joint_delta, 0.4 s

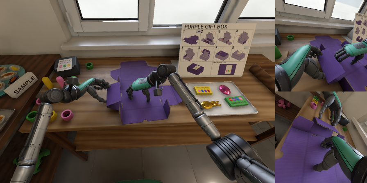R joints 39 13 -27 86 52 -80 -44, 526 -35 16, -1 2 -100, 30 95 2, 75, tips 13 -4 124, 20 85 125, 4 88 125, -13 92 122, -28 93 108. L joints 13 17 -3 108 52 -61 20, 530 118 72, 5 -73 -68, -100 0 -7, 67, tips 1 -3 123, 21 -83 126, 5 -87 124, -13 -90 122, -28 -90 109. Torso joints 216. Base. Head -3 40. Camera 147 -3 503, 66 -5 -75, -6 -100 1

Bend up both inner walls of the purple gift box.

R509501497518500474522498t503507501i501505500m500504501r500500500l500500500 L466528529521513517466496t514494502i500497500m499500501r500500500l500499500 T499 B500500499
